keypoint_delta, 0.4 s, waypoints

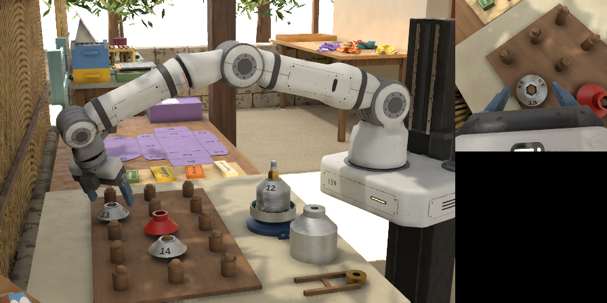R -275 456 1230, 17 87 46, 94 0 -34, 89. Camera 511, 0 27 96, 100 1 0

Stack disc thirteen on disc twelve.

R500533500501500501500500499
